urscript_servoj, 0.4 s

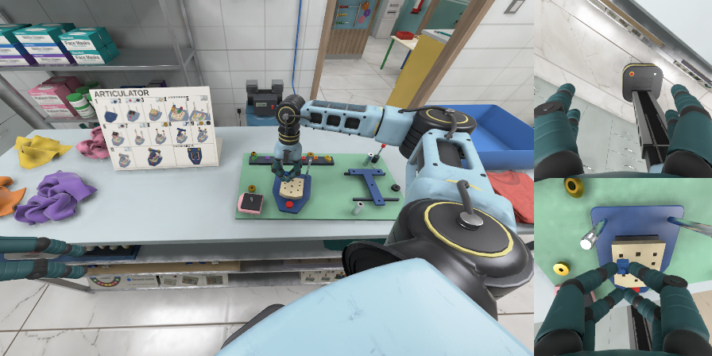R joints 77 70 -84 103 -88 89 -12, 431 -326 94, -13 7 -99, -71 -71 4, 10, tips 18 -13 131, 19 13 131, -19 7 129, -19 -5 128. L joints 125 65 -100 128 -65 98 -27, 350 216 275, 0 0 -100, 0 -100 0, 112, tips 19 66 131, 19 -66 131, -19 -66 131, -19 66 131. Torso joints 738. Base. Head -33 50. Camera 118 -43 574, 54 -35 -76, -55 -84 0
servoj([1.3503, 1.2206, -1.4703, 1.8015, -1.5398, 1.5506, -0.2090]) # right
rq_move(233) # right
set_thumb([0.018, -0.013, 0.131]) # right
set_index([0.019, 0.013, 0.131]) # right
set_middle([-0.019, 0.007, 0.129]) # right
set_ring([-0.019, -0.005, 0.128]) # right
servoj([2.1765, 1.1334, -1.7493, 2.2286, -1.1414, 1.7091, -0.4672]) # left
rq_move(0) # left
set_thumb([0.019, 0.066, 0.131]) # left
set_index([0.019, -0.066, 0.131]) # left
set_middle([-0.019, -0.066, 0.131]) # left
set_ring([-0.019, 0.066, 0.131]) # left
set_torso([0.738])
set_base([0.000, 0.000, 0.0000])
set_head([-0.5803, 0.8677])

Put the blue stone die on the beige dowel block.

servoj([1.3280, 1.2393, -1.4747, 1.8222, -1.5560, 1.4968, -0.2118]) # right
rq_move(255) # right
set_thumb([0.018, -0.004, 0.128]) # right
set_index([0.019, 0.000, 0.126]) # right
set_middle([-0.019, 0.001, 0.126]) # right
set_ring([-0.019, 0.001, 0.126]) # right
set_base([0.000, 0.000, 0.0003])
